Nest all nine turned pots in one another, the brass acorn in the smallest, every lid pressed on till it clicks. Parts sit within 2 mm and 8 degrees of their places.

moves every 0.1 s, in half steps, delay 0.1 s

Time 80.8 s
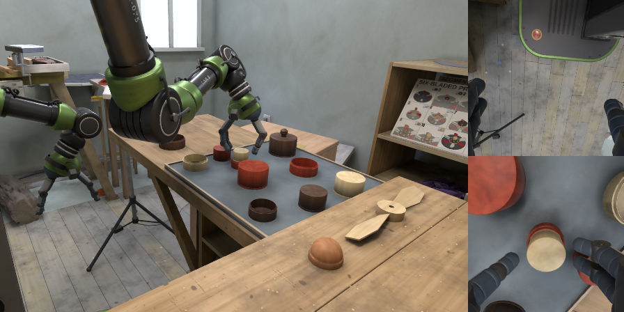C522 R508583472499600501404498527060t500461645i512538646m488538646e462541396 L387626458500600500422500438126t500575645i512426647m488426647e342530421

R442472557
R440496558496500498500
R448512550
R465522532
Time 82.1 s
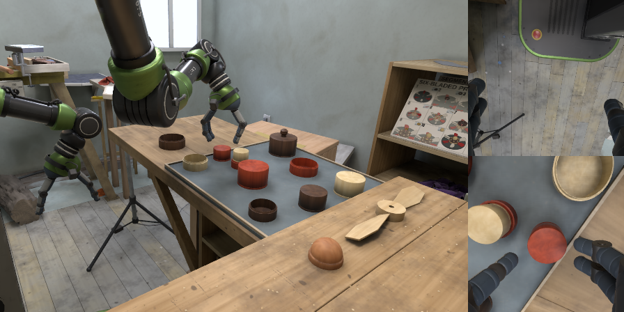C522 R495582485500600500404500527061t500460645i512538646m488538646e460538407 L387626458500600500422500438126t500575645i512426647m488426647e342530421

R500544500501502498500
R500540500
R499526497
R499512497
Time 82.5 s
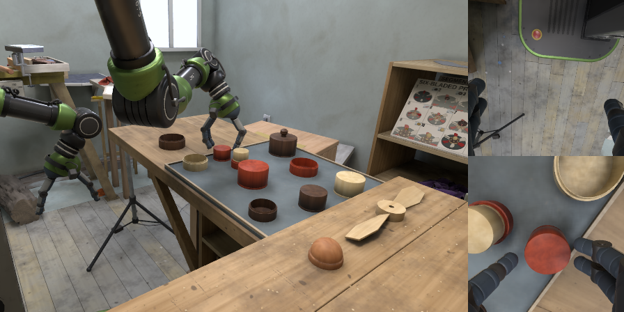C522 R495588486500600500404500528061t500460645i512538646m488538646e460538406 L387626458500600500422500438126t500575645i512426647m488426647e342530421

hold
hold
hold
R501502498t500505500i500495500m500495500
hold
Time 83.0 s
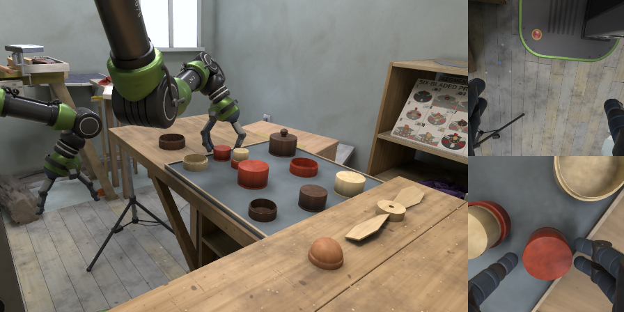C522 R495590485500600500404500528061t500460645i512538646m488538646e460538406 L387626458500600500422500438126t500575645i512426647m488426647e342530421

R499502497m500495500
Rt500505500i500495500m500495500
R499500497i500495500m500495500
Rt500504500m500495500
Rt500500501i500499500m500499500
R501496498t500513497i500491498m500491498
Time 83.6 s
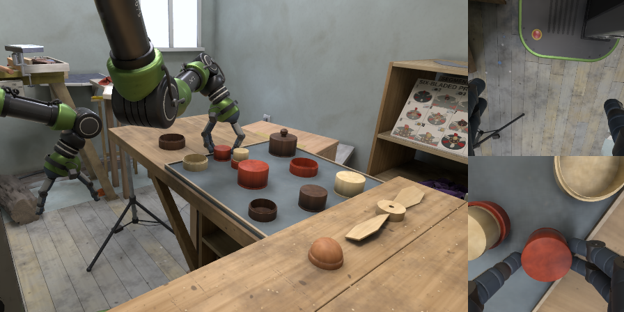C522 R495590485500600500404500528049t500466645i512532646m488532647e460538406 L387626458500600500422500438126t500575645i512426647m488426647e342530421

R501482498t500525492i500482495m500482495
R501464498t500534487i500475493m500475492
R502438496t500531488i500474492m500475492
R508420488499500502500t500531488i500473492m500473492
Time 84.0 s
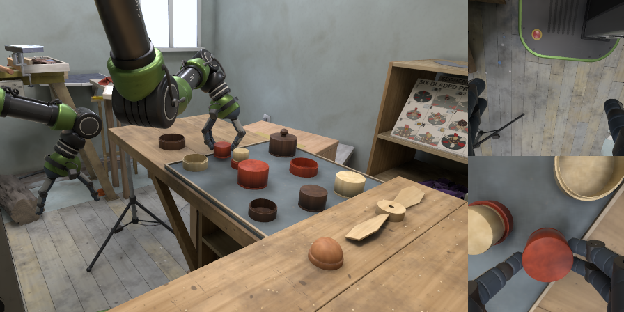C522 R495587485500600500404500528045t500470644i512532646m488531646e460538406 L387626458500600500422500438126t500575645i512426647m488426647e342530421

R529422467501500503500
R551438444
R563466432501500503500
R562488434500500504500
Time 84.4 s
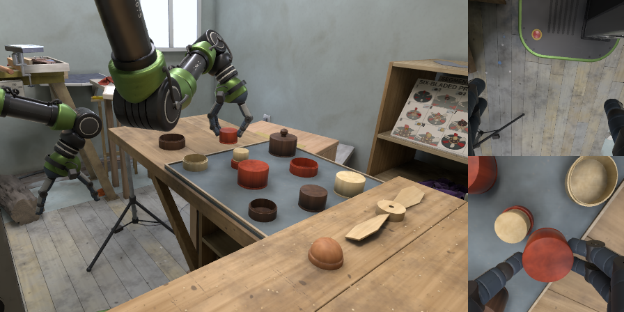C522 R501574479499600501404499528045t500470644i512532646m488531646e462539404 L387626458500600500422500438126t500575645i512426647m488426647e342530421

R545508451
R528518469
R511516485
R503508495
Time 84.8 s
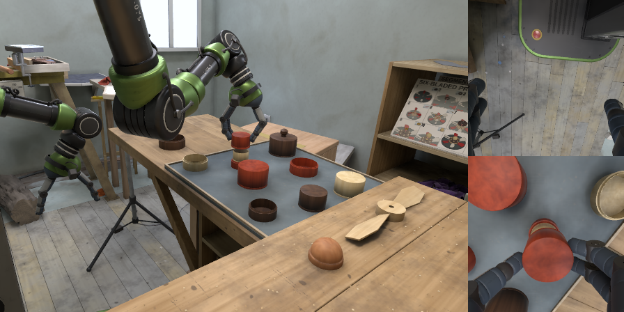C522 R509576471497600501404497528044t500470644i512531646m488531646e463541398 L387626458500600500422500438126t500575645i512426647m488426647e342530421

hold
hold
hold
R500504500501500498500
R500508500
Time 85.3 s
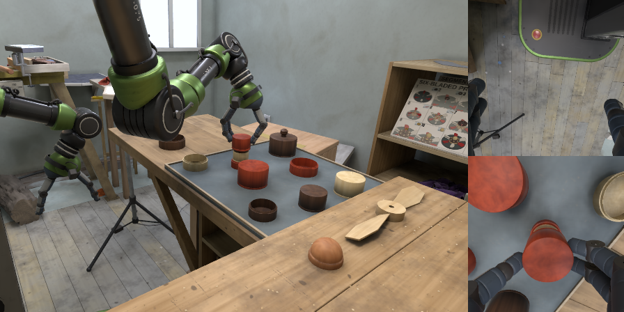C522 R509576471497600501404497528044t500470644i512531646m488531646e463541398 L387626458500600500422500438126t500575645i512426647m488426647e342530421

R498510499
R499510497
R499508497
R499508497
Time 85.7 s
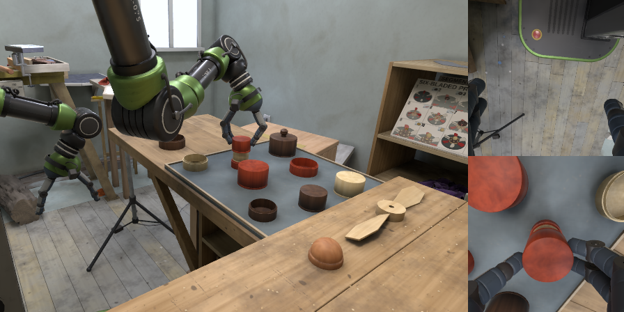C522 R509578471498600501404498528044t500470644i512531646m488531646e463541397 L387626458500600500422500438126t500575645i512426647m488426647e342530421

R499508497
R499508497
R500506500
hold
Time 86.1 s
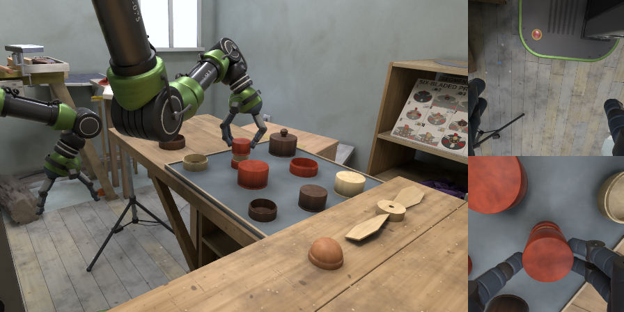C522 R509580471498600501404498528044t500470644i512531646m488531646e463541397 L387626458500600500422500438126t500575645i512426647m488426647e342530421

hold
hold
R499520497
R499538497
R499542497
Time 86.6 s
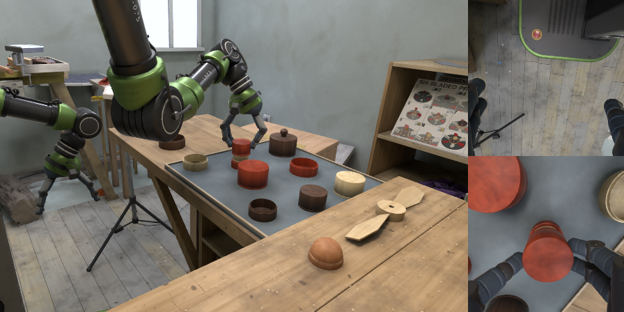C522 R509581472498600501404498528044t500470644i512531646m488531646e463541397 L387626458500600500422500438126t500575645i512426647m488426647e342530421

R499530497
R499520497
R499520497
R499520497t500530490i500472492
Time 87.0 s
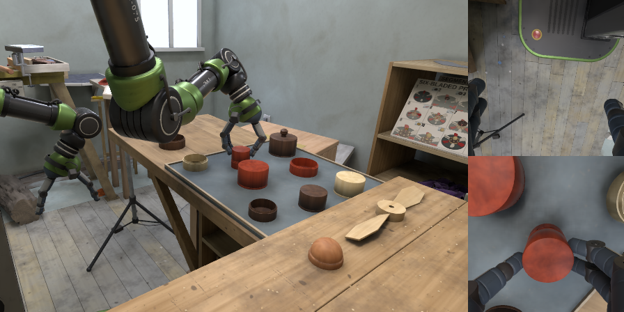C522 R509586472498600501404498528044t500470644i512532646m488531646e463541396 L387626458500600500422500438126t500575645i512426647m488426647e342530421

hold
Rt500530488i500473492
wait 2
R499488497
R500458496
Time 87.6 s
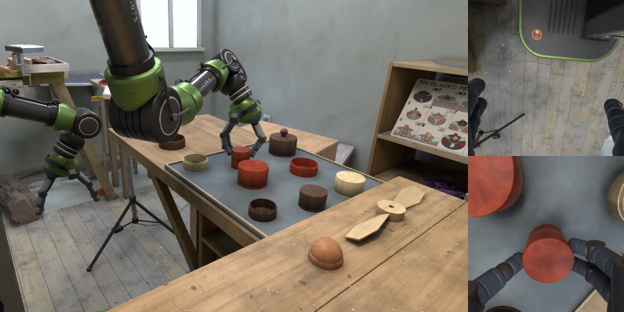C522 R509586472498600502404498528044t500470643i512532646m488531646e463541396 L387626458500600500422500438126t500575645i512426647m488426647e342530421

R501428489
R503408479
R506416445500502500500
R513434411
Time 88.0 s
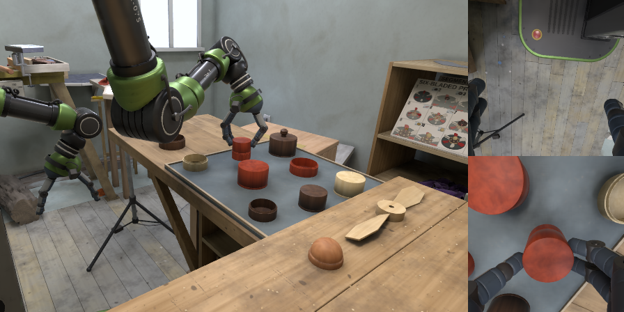C522 R509577470498600501404498528044t500470643i512532646m488531646e463541396 L387626458500600500422500438126t500575645i512426647m488426647e342530421

R519458385500504500500
R521476375
R521488371498504499500
R521496371497504501500
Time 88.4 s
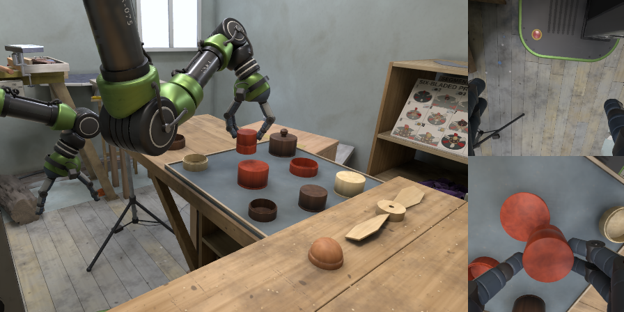C522 R512568453498600502405498530044t500470643i512532646m488531646e461544386 L387626458500600500422500438126t500575645i512426647m488426647e342530421

R520500372497504501500
R520502372498504499500
R520508372498504499500
R518518376
